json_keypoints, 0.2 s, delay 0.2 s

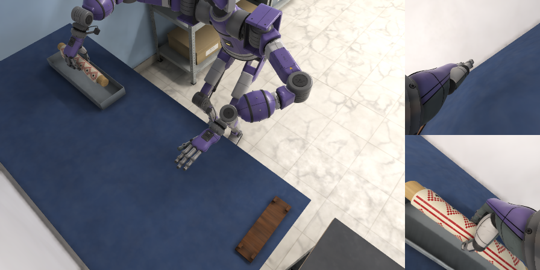R 606 -446 103, 0 0 -100, 100 -2 0, 38, tips 17 9 124, 20 62 127, 4 62 125, -13 60 123. L 669 265 63, 47 -5 -88, -88 8 -47, 30, tips 55 -104 74, 26 -144 97, 5 -153 102, -18 -145 97. Base. Camera 1110 643 1107, -44 -33 -83, -60 80 0
{"right": {"points": [606.1, -446.9, 223.2, 577.1, -445.6, 103.2, 635.1, -447.0, 103.2], "thumb": [16.8, 9.1, 124.5], "index": [20.3, 62.3, 126.8], "middle": [4.0, 62.0, 124.8], "ring": [-13.4, 60.4, 123.0]}, "left": {"points": [612.4, 270.5, 169.0, 646.7, 267.2, 51.4, 690.4, 263.1, 74.7], "thumb": [55.3, -103.8, 74.1], "index": [26.3, -143.8, 96.6], "middle": [4.6, -153.1, 101.6], "ring": [-17.5, -145.1, 97.3]}, "base": [0.0, 0.0, 0.000]}

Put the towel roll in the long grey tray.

{"right": {"points": [607.2, -451.3, 224.4, 585.8, -450.8, 104.4, 628.8, -451.9, 104.4], "thumb": [16.7, 36.1, 120.5], "index": [20.1, 45.9, 121.5], "middle": [4.2, 57.3, 122.9], "ring": [-12.6, 54.7, 121.0]}, "left": {"points": [612.3, 270.8, 169.1, 646.6, 267.4, 51.5, 690.2, 263.3, 74.8], "thumb": [55.3, -103.7, 74.2], "index": [26.3, -143.7, 96.8], "ring": [-17.5, -144.5, 97.6]}, "base": [0.2, 0.1, 0.000]}
